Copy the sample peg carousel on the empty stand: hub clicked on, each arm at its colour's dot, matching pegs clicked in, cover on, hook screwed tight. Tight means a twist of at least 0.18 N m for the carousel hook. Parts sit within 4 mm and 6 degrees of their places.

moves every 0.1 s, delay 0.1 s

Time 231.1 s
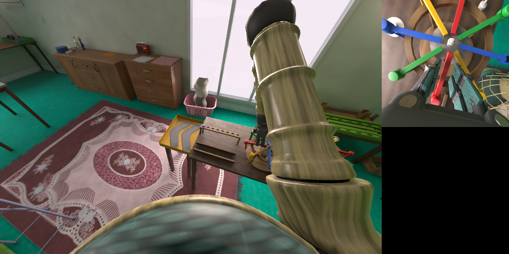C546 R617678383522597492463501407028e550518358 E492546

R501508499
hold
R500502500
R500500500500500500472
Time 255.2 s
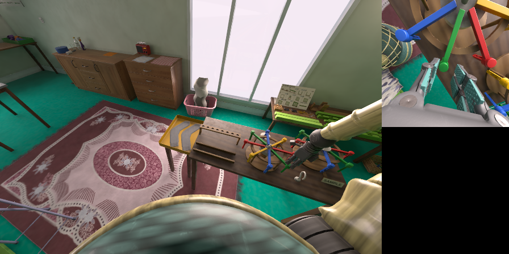C546 R649675343500600500591500542038e641504304 E492546

hold
hold
hold
R498507500
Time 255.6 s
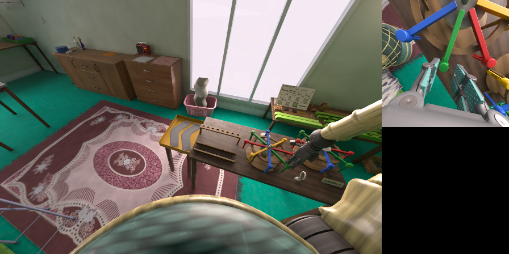C546 R650675343500600500591500542038e642504304 E492546

R496511500
R496512500
R498510501
R499507499
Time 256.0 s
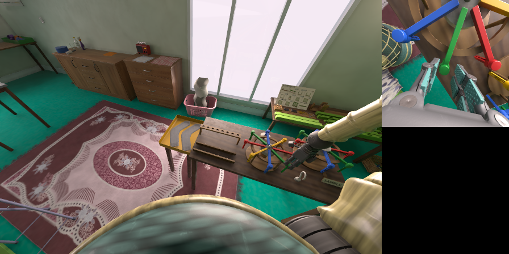C546 R649678343500600500591500542038e642507307 E492546

hold
hold
R499500500500500500462
hold
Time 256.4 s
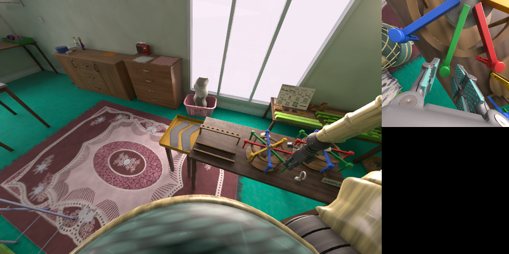C546 R649680343500600500591500542038e641508308 E492546

hold
hold
hold
R498501501
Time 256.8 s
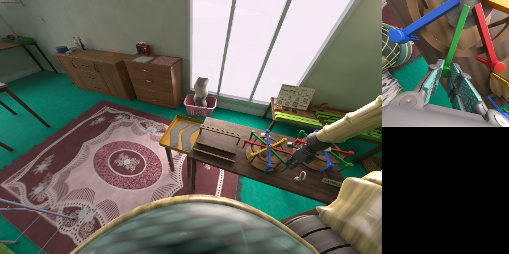C546 R649680343500600500591500542020e642508308 E492546

R498502502
R498504503
R498506504
R498509504
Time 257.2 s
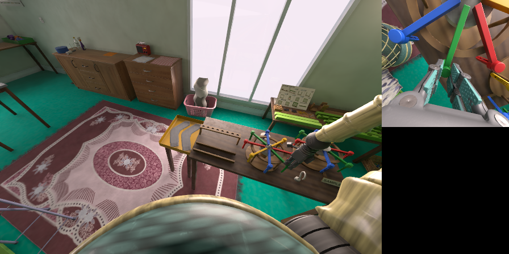C546 R649680343500600500591500542020e641508310 E492546

R498511504
R497510505
hold
hold
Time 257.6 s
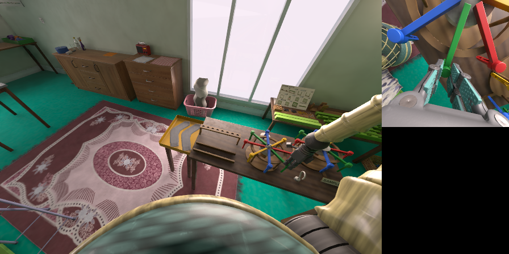C546 R649681344501600499591500542020e641509311 E492546

R497510505
hold
R498506504
R499502502
